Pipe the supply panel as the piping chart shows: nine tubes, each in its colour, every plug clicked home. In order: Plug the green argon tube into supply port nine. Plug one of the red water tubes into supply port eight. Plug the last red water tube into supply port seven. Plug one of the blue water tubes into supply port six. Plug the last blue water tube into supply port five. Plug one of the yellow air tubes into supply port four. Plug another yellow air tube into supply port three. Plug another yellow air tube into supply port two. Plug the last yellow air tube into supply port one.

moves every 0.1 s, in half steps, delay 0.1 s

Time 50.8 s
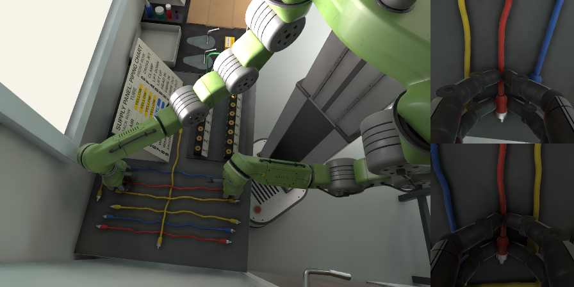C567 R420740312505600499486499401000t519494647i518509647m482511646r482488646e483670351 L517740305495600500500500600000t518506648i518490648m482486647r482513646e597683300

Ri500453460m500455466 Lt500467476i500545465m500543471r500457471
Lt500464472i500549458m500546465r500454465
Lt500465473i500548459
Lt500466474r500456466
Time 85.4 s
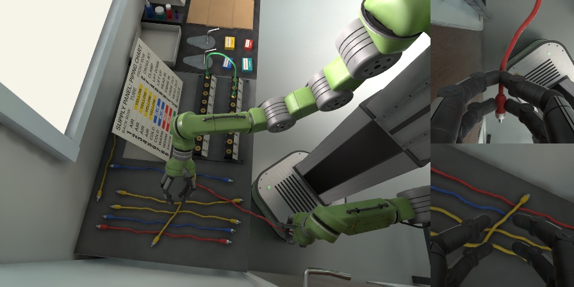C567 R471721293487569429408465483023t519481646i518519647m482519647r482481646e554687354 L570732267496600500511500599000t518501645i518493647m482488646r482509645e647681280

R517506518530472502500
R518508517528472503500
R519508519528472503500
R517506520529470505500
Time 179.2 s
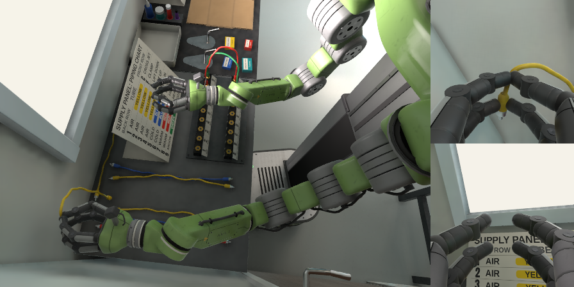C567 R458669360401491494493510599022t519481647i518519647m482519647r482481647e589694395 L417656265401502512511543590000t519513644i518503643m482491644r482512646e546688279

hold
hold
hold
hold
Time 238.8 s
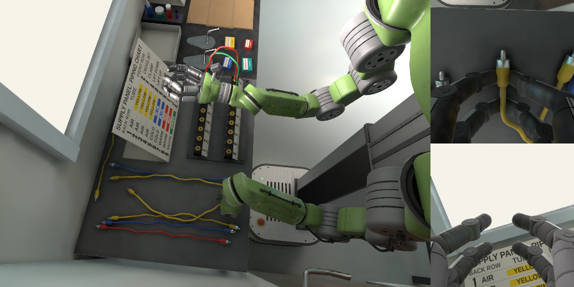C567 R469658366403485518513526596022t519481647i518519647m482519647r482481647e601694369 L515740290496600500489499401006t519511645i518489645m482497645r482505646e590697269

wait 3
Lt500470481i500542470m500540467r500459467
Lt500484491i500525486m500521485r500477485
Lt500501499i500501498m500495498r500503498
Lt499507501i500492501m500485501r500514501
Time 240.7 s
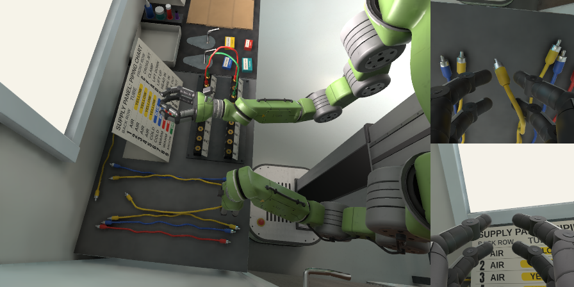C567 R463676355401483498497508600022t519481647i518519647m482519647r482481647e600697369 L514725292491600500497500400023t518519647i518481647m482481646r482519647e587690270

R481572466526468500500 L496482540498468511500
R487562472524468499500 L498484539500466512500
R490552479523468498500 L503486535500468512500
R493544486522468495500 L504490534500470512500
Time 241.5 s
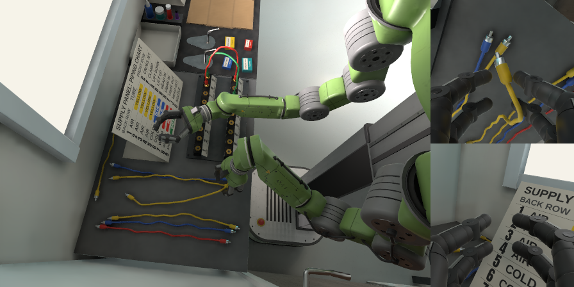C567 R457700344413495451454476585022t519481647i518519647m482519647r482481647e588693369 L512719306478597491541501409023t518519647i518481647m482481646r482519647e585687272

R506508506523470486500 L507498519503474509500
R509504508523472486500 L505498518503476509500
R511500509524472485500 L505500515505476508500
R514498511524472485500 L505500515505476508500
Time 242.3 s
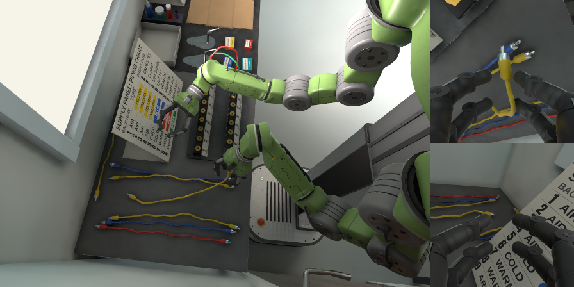C567 R462703347441531425420466549022t519481647i518519647m482519647r482481647e573685375 L513719313471595487570512430023t518519647i518481647m482481646r482519647e585686272

R532490521526474486500 L502502511506478506500
R534488522526472486500 L502504508506476506500
R537488519528472487500 L503504509508476505500
R539488518528474487500 L502504508508478505500
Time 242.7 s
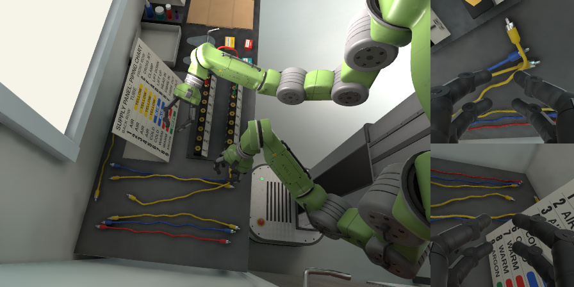C567 R468702352460550424409468527022t519481647i518519647m482519647r482481647e567679377 L513720315469594485580518443023t518519647i518481647m482481646r482519647e584686273

R537488517525476487500 L503504507507480504500
R531488515521480490500 L504504505505482503500
R521494511515486495500 L502502504503488502500
R511496502507492497500
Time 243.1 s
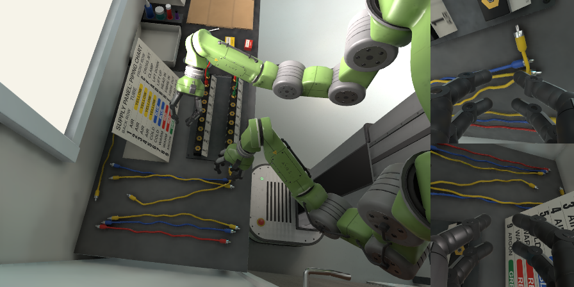C567 R476701357476566429404473506022t519481647i518519647m482519647r482481647e563673379 L514721317468594485587523457023t518519647i518481647m482481646r482519647e584685273

hold
R502496497500498500500
hold
R501498498
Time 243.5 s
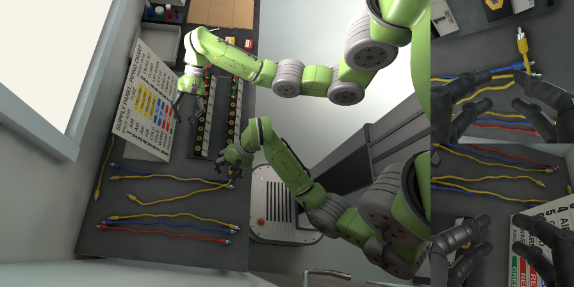C567 R477700357480569430404474502022t519481647i518519647m482519647r482481647e562672379 L513721318468594485588523459023t518519647i518481647m482481646r482519647e584685273

hold
L502500497
hold
hold
L503498499
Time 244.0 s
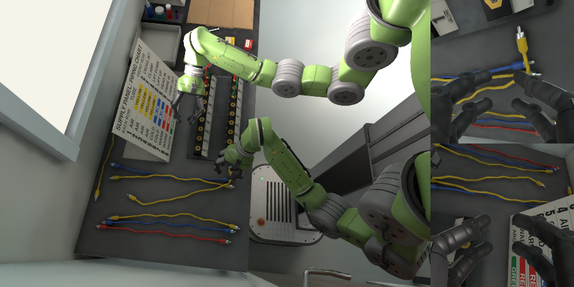C567 R477700357480569430404473502022t519481647i518519647m482519647r482481647e562672379 L514721317468594485588523459023t518519647i518481647m482481646r482519647e584685273

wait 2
B502499506
B505497516
B509495529
B513493540
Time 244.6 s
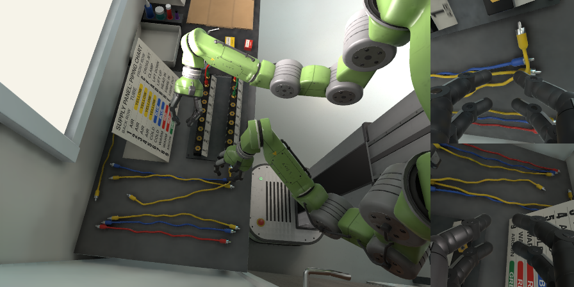C567 R475700354482569430404473499022t519481647i518519647m482519647r482481647e560672378 L513721315469594484589523461023t518519647i518481647m482481646r482519647e584685273

B517491551
B521489560
B523488567
B525487573
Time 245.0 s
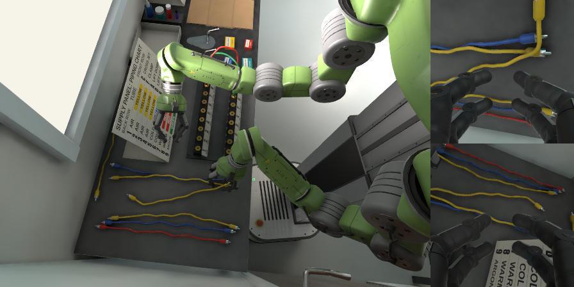C567 R463700337493569428405473484022t519481647i518519647m482519647r482481647e546672375 L507721304471594479594523476023t518519647i518481647m482481646r482519647e584685274

B527487578
B528487581
B528487582
B527487580
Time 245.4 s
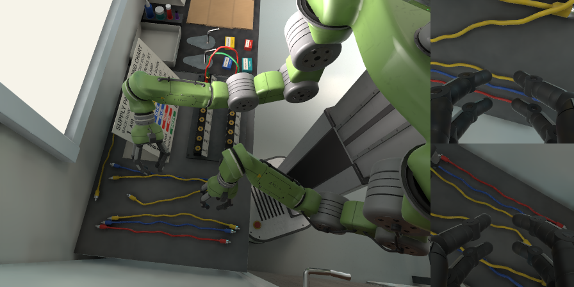C567 R452700309510569428411474463022t519481647i518519647m482519647r482481647e524672365 L501721287477594474597523498023t518519647i518481647m482481646r482519647e584685275

B526487577
B524488571
B522489565
B519490557
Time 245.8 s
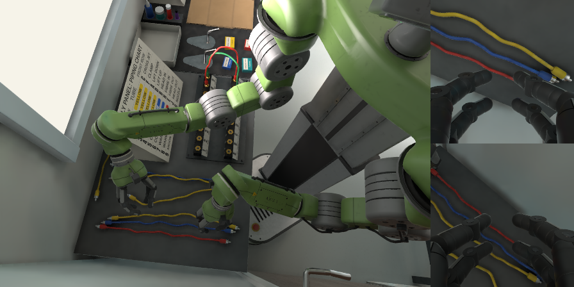C567 R447701280525569432421474444022t519481647i518519647m482519647r482481647e505672350 L500721270483594469595523519023t518519647i518481647m482481646r482519647e584685276

B515492547
B512494536
B508496524
B504498512
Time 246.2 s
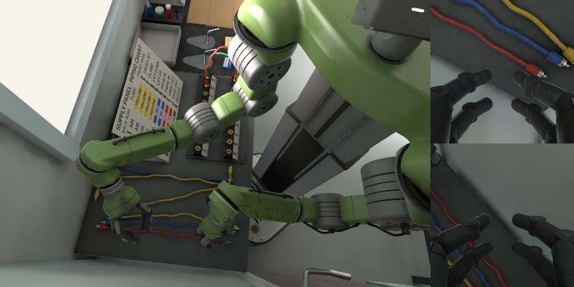C567 R447701263534569436429474435022t519481647i518519647m482519647r482481647e495672338 L502722259487594467592523531023t518519647i518481647m482481646r482519647e583685276

hold
hold
hold
hold
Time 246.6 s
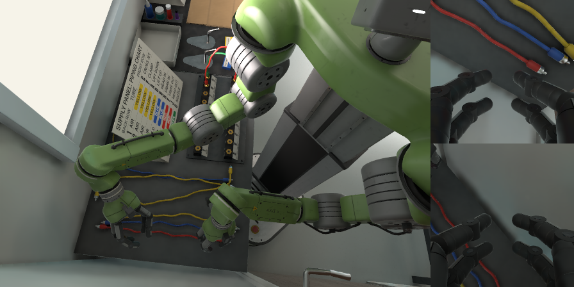C567 R448700261534569436430473434022t519481647i518519647m482519647r482481647e494672336 L502721258488594467592523532023t518519647i518481647m482481646r482519647e583685276

R500500500
hold
hold
hold
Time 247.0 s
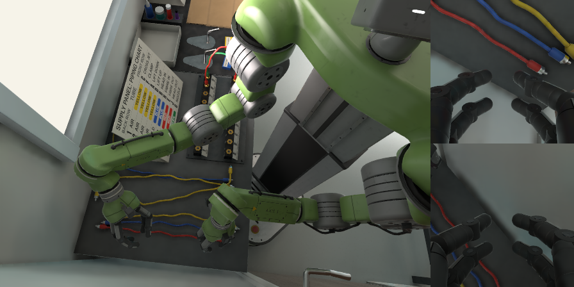C567 R448701261534569436430474434022t519481647i518519647m482519647r482481647e494672336 L502722258488594467592523532023t518519647i518481647m482481646r482519647e583685276

R493510506508494506500 L506502501503490503500
R479524509514488515500 L508504500507480505500
R471534509519484520500 L510506500512472506500
R469538509521482522500 L511506502512468506500
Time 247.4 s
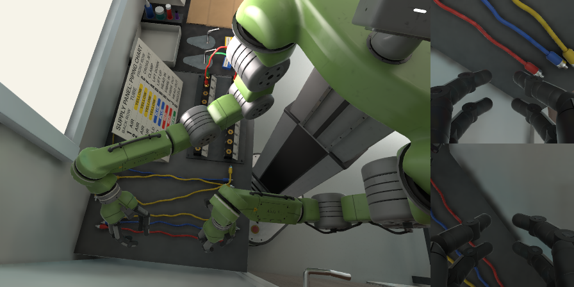C567 R445704263533575442435473429022t519481647i518519647m482519647r482481647e492671335 L503722258489594469588524541023t518519647i518481647m482481646r482519647e584685276

R470538511524482523500 L511508502512466506500
R470536511524482523500 L511508502513464505500
R471534509522482524500 L511506502513464505500
R471532507519482522500 L511504502513466505500
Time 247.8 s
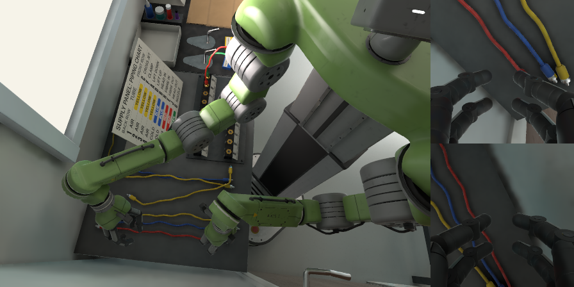C567 R438713265527588460450477416022t519481647i518519647m482519647r482481647e487670330 L505724259492597476573522564023t518519647i518481647m482481646r482519647e584683276

R468530505519482522500 L511506502513466503500
R466528506519482520500 L508506500513466503500
R463526507519482518500 L507504503513466503500
R459524507518482516500 L507504503515464503500
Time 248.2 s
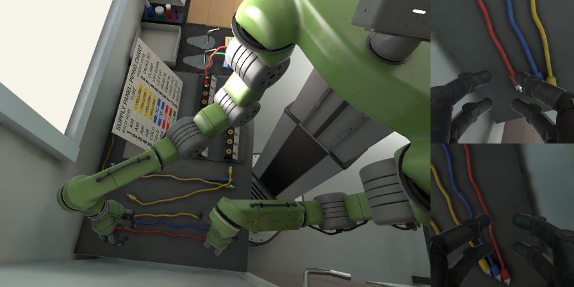C567 R430720267518595475465483408022t519481647i518519647m482519647r482481647e483670325 L506725259494598483555517582023t518519647i518481647m482481646r482519647e585681276

R453522509518482514500 L507504503515464503500
R449520510516482515500 L504506501515466503500
R447518510515482513500 L504506501515466503500
R447516512515484511500 L504506501515468503500
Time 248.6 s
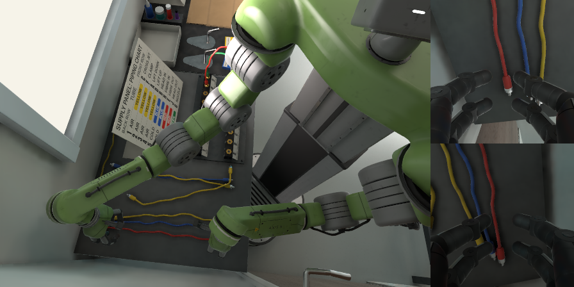C567 R419725269511599489479492402022t519481647i518519647m482519647r482481647e477668320 L507727260496600493531508595023t518519647i518481647m482481646r482519647e585679276

R453512511512486509500 L504504501513472503500
R465508510510488508500 L502502500509478502500
R481502506506494507500 L502500500504488501500
R495498503 L502498500502496500500
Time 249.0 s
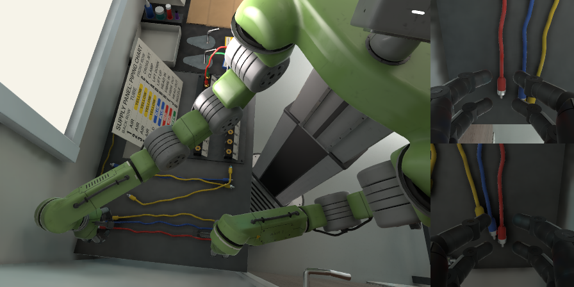C567 R410728271507600499490500401022t519481647i518519647m482519647r482481647e470663315 L507728260495600500513501599023t518519647i518481647m482481646r482519647e585678275

R502498502500500502500 Le496506499
hold
L502500502
hold
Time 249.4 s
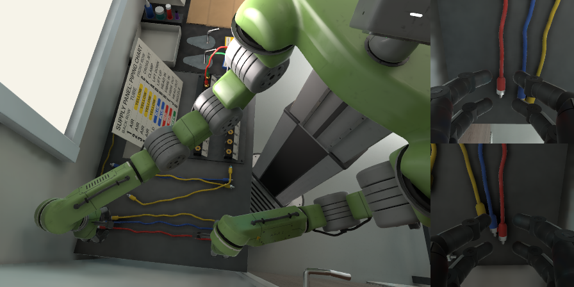C567 R410727271506600500490500401022t519481647i518519647m482519647r482481647e470664315 L507727260495600501512500599023t518519647i518481647m482481646r482519647e585679275

hold
R515508501500500502500t500505500i500495500m500495500r500506500
R527518500499498504500
R536526498499496506500t500505500i500495500m500495500r500506500
R540526497499496506500t500505500i500494500m500495500r500506500
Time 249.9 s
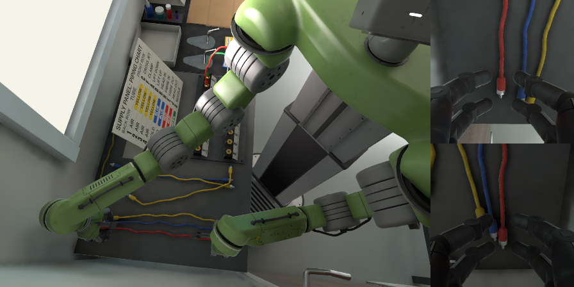C567 R412730271504600499490500400016t519484647i518516647m482516647r482484647e473667316 L507728260495600501512500599023t518519647i518481647m482481646r482519647e585679275

R536524498501498506500t500501499i500498499m500499499r500502499
R528518498501498504500t500509496i500488495m500488495r500513494
R516510498t500502500i500498500m500498500r500502500
Rt500505498i500492497m500492497r500508497
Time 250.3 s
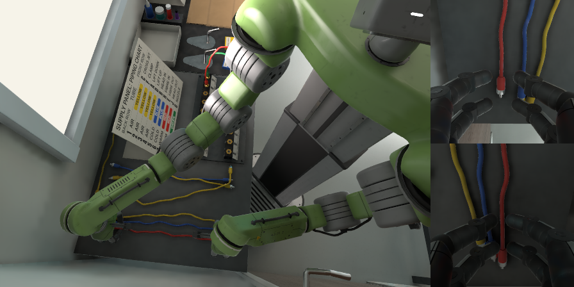C567 R419734270500600500492500400005t519489645i518510646m482511645r482490646e480673318 L508728260495600501512500599023t518519647i518481647m482481646r482519647e585679275

R500506500t500511494i500483491m500483491r500518491
R500514502t500498501i500502501m500502501r500497501
R502518502t500499501i500501501m500500501r500500501
R502520502
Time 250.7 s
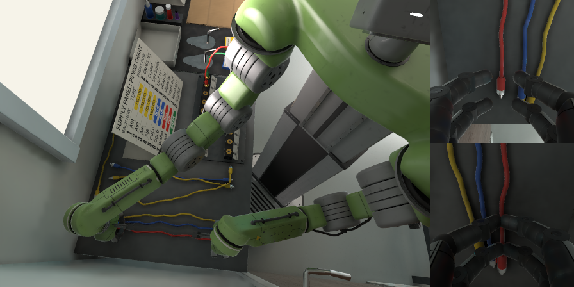C567 R419737270500600500492500400000t519493644i518505644m482507644r482495644e480674318 L508728260495600500512500599023t518519647i518481647m482481646r482519647e585679275

R502518502t500503499i500495498m500495498r500505498
R502514502t500495501i500507502m500505501r500493501
R502508500t500489501i500513502m500511501r500486501
R502504502t500484501i500521502m500520502r500477502
